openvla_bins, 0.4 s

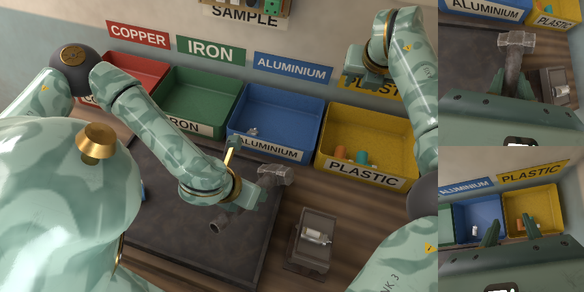R 316 -139 718, 16 19 97, 96 22 -20, 48. L 80 105 722, 52 23 82, 75 32 -57, 28. Base. Camera 711, 0 -65 -76

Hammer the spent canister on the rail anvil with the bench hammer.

128 128 128 128 128 128 112 124 135 144 155 83 104 1 128 128 128
